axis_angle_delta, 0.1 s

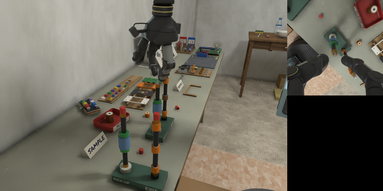R 523 254 261, 6 -3 -100, 86 -50 6, 25, tips 0 -25 176, 30 124 157, 0 23 178, -30 124 157. Camera 180 830 499, 51 -74 -43, -82 -57 0

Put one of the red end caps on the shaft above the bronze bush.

position: 0.0 0.0 0.0; rotation: -0.21 0.98 0.07 0.1; gripper: 2.6; thumb: 0.0 -0.2 0.0; index: 0.0 0.0 0.0; middle: 0.0 0.1 0.1; ring: 0.0 0.0 0.0
